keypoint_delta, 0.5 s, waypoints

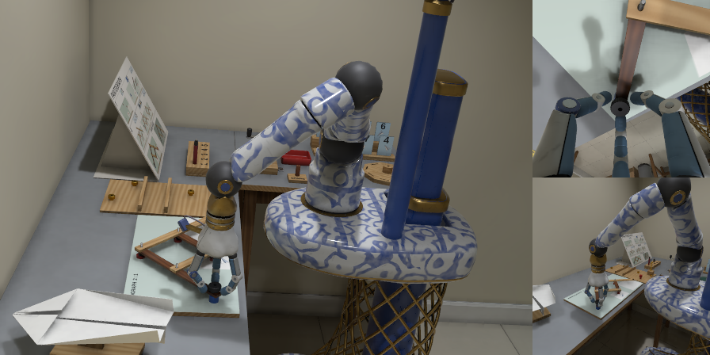R -30 811 1245, -1 100 1, 86 0 50, 33, tips 0 -24 146, 19 12 146, -24 13 146. Base. Camera 862, 4 40 91, 99 -10 0

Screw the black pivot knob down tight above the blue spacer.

R502497498542501470461500532t500499500i503500500m501499501 B500500500
